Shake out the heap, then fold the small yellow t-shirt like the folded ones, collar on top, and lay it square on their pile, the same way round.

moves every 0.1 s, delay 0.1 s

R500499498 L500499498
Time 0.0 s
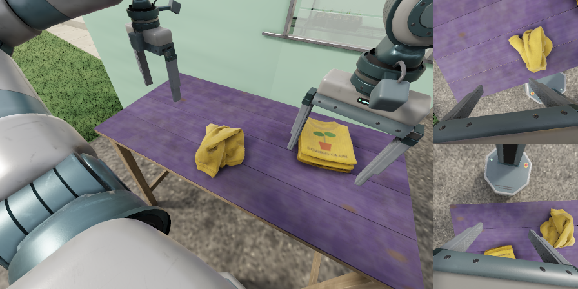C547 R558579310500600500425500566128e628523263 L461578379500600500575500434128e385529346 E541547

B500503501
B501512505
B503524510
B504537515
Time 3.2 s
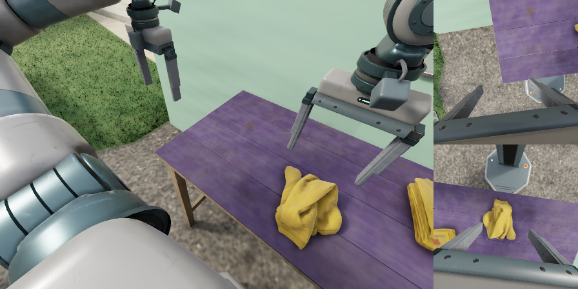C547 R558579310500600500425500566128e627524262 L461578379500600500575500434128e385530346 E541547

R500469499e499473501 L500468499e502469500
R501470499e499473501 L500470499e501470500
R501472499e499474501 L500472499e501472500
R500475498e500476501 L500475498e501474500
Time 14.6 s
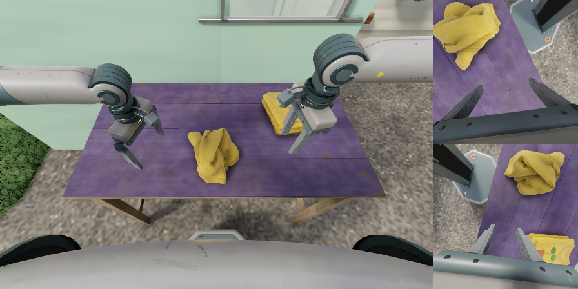C558 R557619326500600500483500599059e640546310 L446636330500600500465500406128e365558312 E500558

hold
hold
L500499498
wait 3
L506499499500503500485
L511499500500507500470
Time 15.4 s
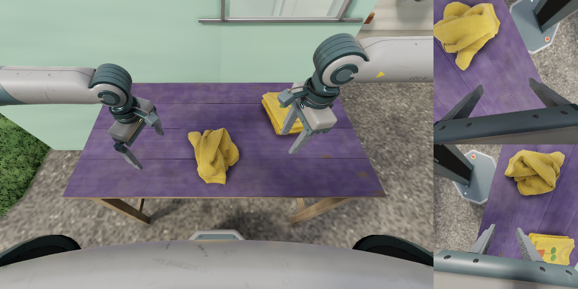C558 R557619326500600500483500599059e640546310 L446636330500600500465500406128e365558312 E500558

L517499501500511500500
L521499502501513500484
L524500503501515500500
L526500503500517500485
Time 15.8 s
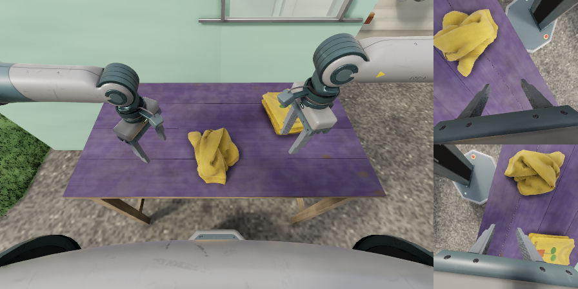C558 R557620326500600500483500599059e640546310 L452636330500600500454500411083e371558317 E500558

L528501503500519500500e525498522
L529501503500520499485
L529502503500522499500
L528502503500522500485
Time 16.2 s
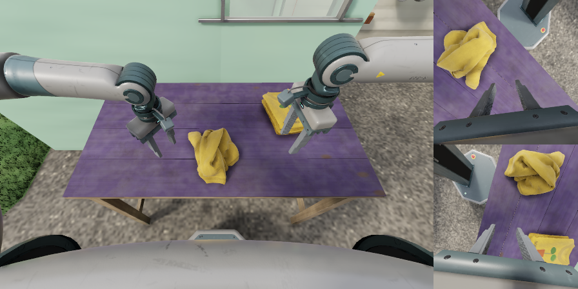C558 R557620326500600500483500599059e640546310 L462637332500600500435500424053e379558324 E500558

L527502502500523500500
L526503502501523500500
L524503502501523499500
L522504502501522499500
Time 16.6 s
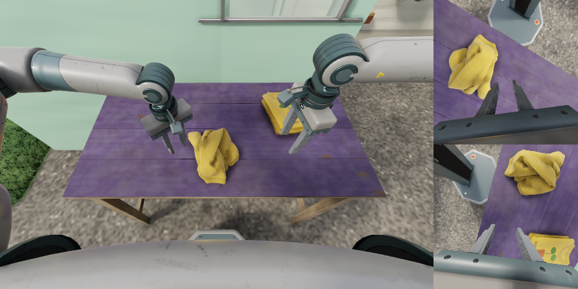C558 R557620326500600500483500599059e640546310 L471638333500600500417500445038e389559330 E500558

L519504502500520499500
L517504501500519500500
L515504501500517500500
L512504500500516500500
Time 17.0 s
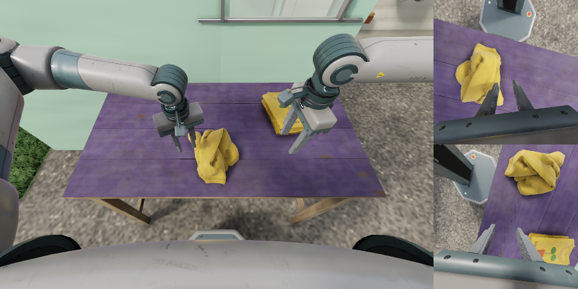C558 R557620326500600500483500599059e640546310 L478640334500600500406500467038e395559334 E500558

L510503500500513500500
L507503500500511500500
L505504500
L503505499
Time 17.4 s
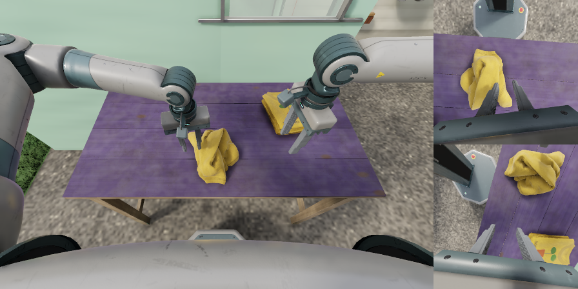C558 R557620326500600500483500599059e640546310 L481641334500600500402500481038e398560335 E500558

L503508499
L503511499
L503515499
L503519499
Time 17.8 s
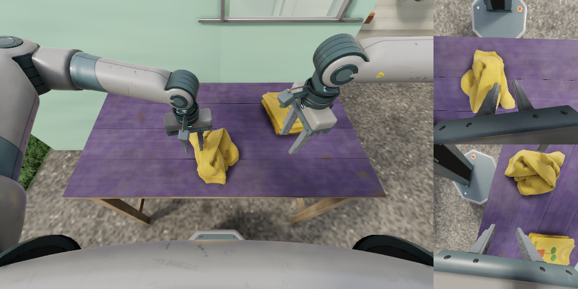C558 R557620326500600500483500599059e640546310 L482644334500600500401500483038e399562335 E500558

L502522499
L502525499
L501525499
L501525499
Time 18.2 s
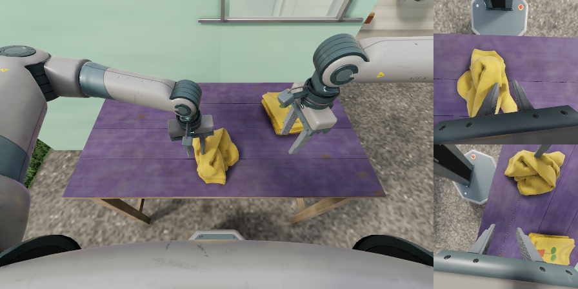C558 R557620326500600500483500599059e640546310 L483652334500600500401500483038e401568335 E500558

L500523499
L500519499
L500512499
hold
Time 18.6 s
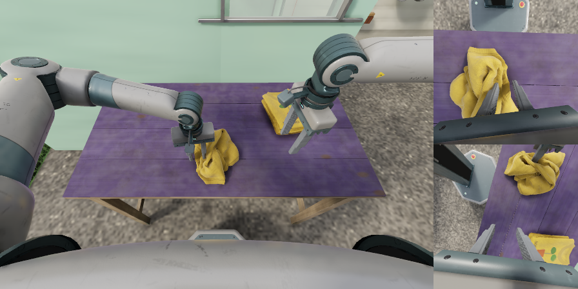C558 R557620326500600500483500599059e640546310 L484659334500600499401500483038e402572335 E500558

L499502499
hold
L499501499500500500500
hold
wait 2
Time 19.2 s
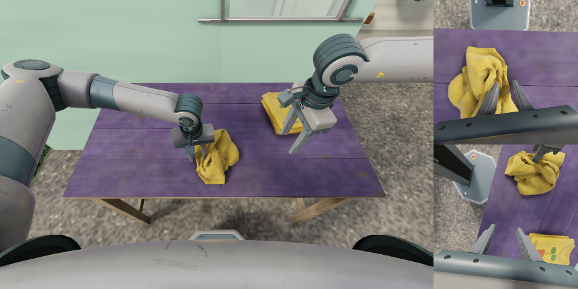C558 R557620326500600500483500599059e640546310 L484661334501600500401501483038e401573334 E500558

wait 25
L499495499e501494502
L498490499
L498484499
L497480499
L496479499
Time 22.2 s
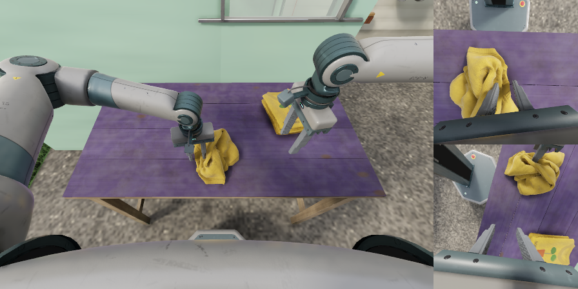C558 R557620326500600500483500599059e640546310 L484657334500600500401500483038e401569335 E500558

L494481498
L493485499
L492488499
L492493499
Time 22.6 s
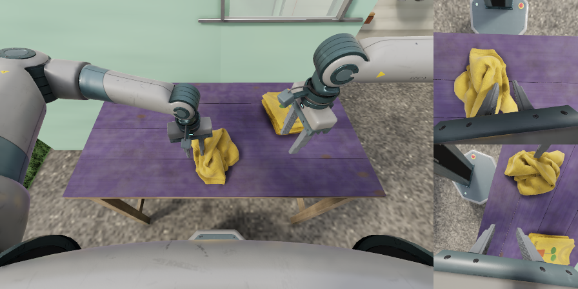C558 R557619326500600500483500599059e640546310 L482652334500600500401500483038e399566335 E500558

L493495499
hold
hold
hold
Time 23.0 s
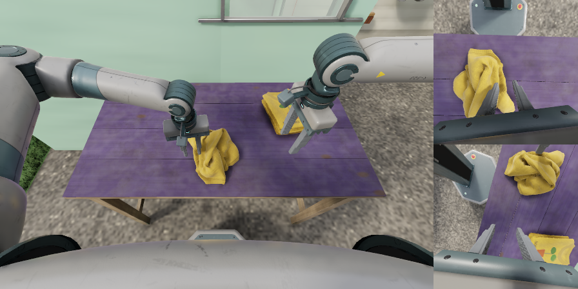C558 R557619326500600500483500599059e640546310 L480650334500600500401500483038e397565334 E500558

L499502499
L499506499
L499510499
L500513499
L500515499
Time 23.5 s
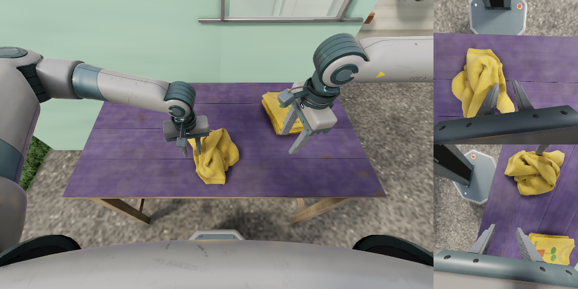C558 R557619326500600500483500599059e640546310 L480652334500600500401500483038e397567334 E500558

L500516499
L500515499
L500514499
L500512499
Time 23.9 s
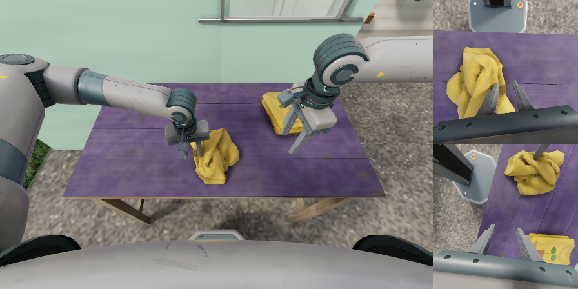C558 R557619326500600500483500599059e640546310 L480657334500600500401500483038e398570333 E500558

L499510499
L499506499
hold
hold
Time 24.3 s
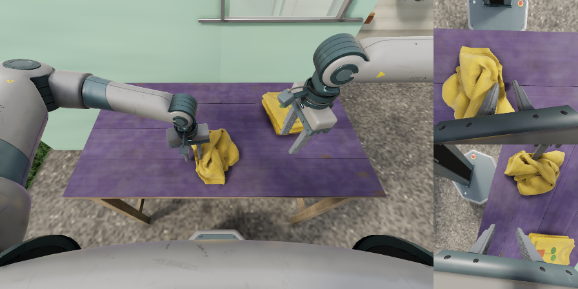C558 R557619326500600500483500599059e640546310 L480661334500600500401500483038e398572333 E500558

L500500499
hold
L500500499500500500492
L501500499
L502500500500500500492
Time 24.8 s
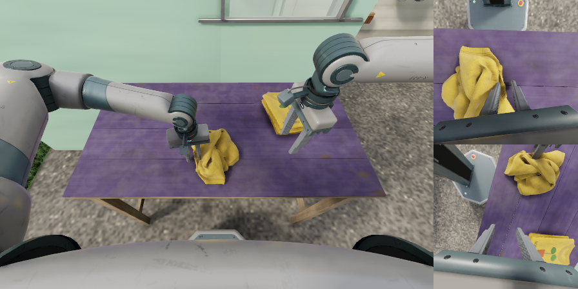C558 R557620326500600500483500599059e640546310 L480661334500600500401500483030e398572333 E500558

L503500500
L504499500500500500492
L504499499
L504499499500500500486
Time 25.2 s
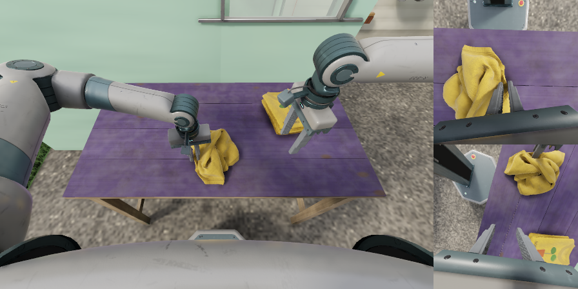C558 R557620326500600500483500599059e640546310 L481661334500600500401500483014e399572334 E500558

L504500500
L503500500
hold
L501499499
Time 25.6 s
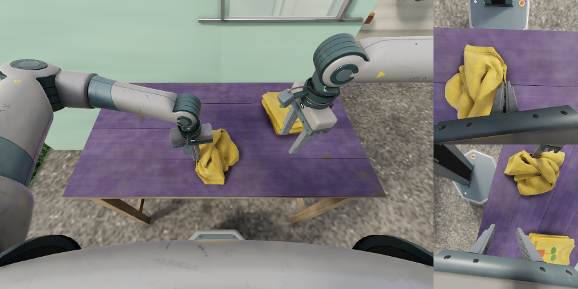C558 R557620326500600500483500599059e640546310 L483661335500600500401500483002e400573334 E500558

hold
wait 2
L499495499500498500500
L498490499500496500500
L496485499500494500500
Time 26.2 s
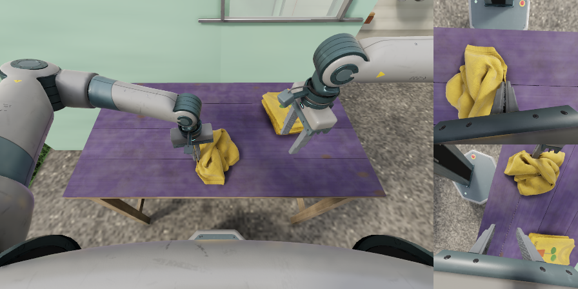C558 R557620326500600500483500599059e640546310 L483660334500600500402500481002e400572334 E500558

L494482498500492500500
L492480498501491500500
L489480497500489500500
L486481496500489500500
